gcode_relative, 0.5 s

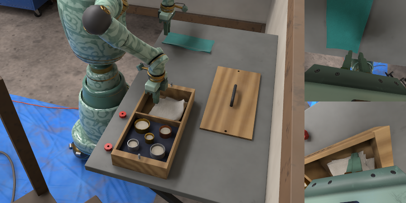R 184 -499 27, -1 1 -100, 65 76 0, 0. L 354 -56 74, 0 0 -100, -57 -82 0, 20. Base. Camera -61 -1474 952, 17 71 -68, 97 -24 -1

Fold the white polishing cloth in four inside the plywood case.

T1 G91 G1 X-0.4 Y0.1 Z-3.8
